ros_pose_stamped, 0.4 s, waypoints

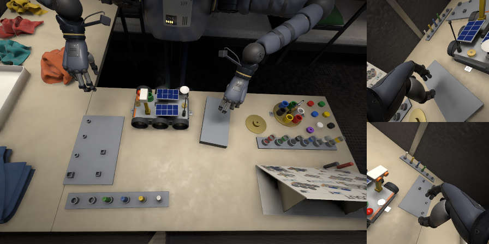R 460 -297 240, 0 2 -100, 100 0 0, 59, tips 15 9 124, 24 84 126, 6 84 125, -10 40 66, -21 40 59. L 479 209 134, 0 -1 -100, -91 42 0, 32, tips 15 -23 124, 24 -70 125, 6 -70 125, -10 -40 66, -21 -39 60. Base. Camera 883 -7 744, -46 6 -89, 1 100 6
right_pose: {position: {x: 0.4601, y: -0.2971, z: 0.2396}, orientation: {x: -0.706, y: -0.708, z: -0.007, w: 0.010}}
right_gripper: {position: 0.0593}
right_thumb: {thumb_x: 0.0151, thumb_y: 0.0092, thumb_z: 0.1244}
right_index: {index_x: 0.0236, index_y: 0.0836, index_z: 0.1255}
right_middle: {middle_x: 0.0058, middle_y: 0.0835, middle_z: 0.1253}
right_ring: {ring_x: -0.0099, ring_y: 0.0404, ring_z: 0.0657}
right_little: {little_x: -0.0212, little_y: 0.0397, little_z: 0.0591}
left_pose: {position: {x: 0.4790, y: 0.2094, z: 0.1337}, orientation: {x: 0.538, y: -0.843, z: 0.003, w: 0.001}}
left_gripper: {position: 0.0324}
left_thumb: {thumb_x: 0.0152, thumb_y: -0.0228, thumb_z: 0.1240}
left_index: {index_x: 0.0238, index_y: -0.0701, index_z: 0.1253}
left_middle: {middle_x: 0.0059, middle_y: -0.0703, middle_z: 0.1250}
left_ring: {ring_x: -0.0100, ring_y: -0.0402, ring_z: 0.0662}
left_little: {little_x: -0.0211, little_y: -0.0386, little_z: 0.0599}
base: {forward: 0.0000, left: 0.0000, turn_left: 0.000}

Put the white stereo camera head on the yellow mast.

right_pose: {position: {x: 0.4600, y: -0.3012, z: 0.2393}, orientation: {x: -0.706, y: -0.708, z: -0.005, w: 0.008}}
right_gripper: {position: 0.0594}
right_thumb: {thumb_x: 0.0151, thumb_y: 0.0094, thumb_z: 0.1244}
right_index: {index_x: 0.0236, index_y: 0.0835, index_z: 0.1255}
right_middle: {middle_x: 0.0058, middle_y: 0.0828, middle_z: 0.1254}
right_ring: {ring_x: -0.0099, ring_y: 0.0399, ring_z: 0.0657}
right_little: {little_x: -0.0213, little_y: 0.0388, little_z: 0.0598}
left_pose: {position: {x: 0.4792, y: 0.2097, z: 0.1336}, orientation: {x: 0.538, y: -0.843, z: 0.003, w: 0.001}}
left_gripper: {position: 0.0321}
left_thumb: {thumb_x: 0.0150, thumb_y: -0.0227, thumb_z: 0.1240}
left_index: {index_x: 0.0238, index_y: -0.0703, index_z: 0.1254}
left_middle: {middle_x: 0.0059, middle_y: -0.0704, middle_z: 0.1250}
left_ring: {ring_x: -0.0101, ring_y: -0.0403, ring_z: 0.0662}
left_little: {little_x: -0.0207, little_y: -0.0386, little_z: 0.0599}
